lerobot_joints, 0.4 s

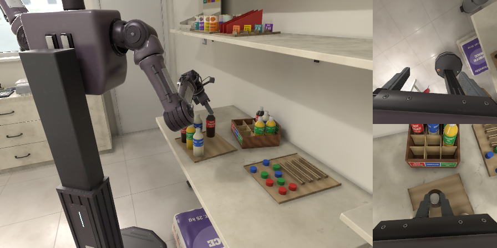R joints -16 28 2 118 11 -91 61, 417 -408 190, 22 -43 -88, -89 -45 0, 21. L joints -18 137 32 109 -79 44 135, 432 299 507, 0 0 -100, 0 -100 0, 110. Torso joints 935. Base. Camera -700 -607 647, 87 26 -42, 27 -96 -4
{"right_j1.pos": -16.1, "right_j2.pos": 28.1, "right_j3.pos": 1.9, "right_j4.pos": 117.8, "right_j5.pos": 10.8, "right_j6.pos": -90.8, "right_j7.pos": 61.2, "right_grip.pos": 19, "left_j1.pos": -17.8, "left_j2.pos": 137.3, "left_j3.pos": 32.4, "left_j4.pos": 108.9, "left_j5.pos": -78.5, "left_j6.pos": 43.6, "left_j7.pos": 134.7, "left_grip.pos": 100, "t1.pos": 935.3, "forward.pos": 0.0, "left.pos": 0.0, "turn_left.pos": 0.0}

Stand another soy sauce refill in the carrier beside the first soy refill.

{"right_j1.pos": -2.4, "right_j2.pos": 21.9, "right_j3.pos": 13.2, "right_j4.pos": 106.6, "right_j5.pos": 4.6, "right_j6.pos": -89.8, "right_j7.pos": 46.4, "right_grip.pos": 0, "left_j1.pos": -17.6, "left_j2.pos": 137.2, "left_j3.pos": 32.4, "left_j4.pos": 109.0, "left_j5.pos": -78.6, "left_j6.pos": 43.6, "left_j7.pos": 134.7, "left_grip.pos": 100, "t1.pos": 935.4, "forward.pos": 0.0, "left.pos": 0.0, "turn_left.pos": 0.0}
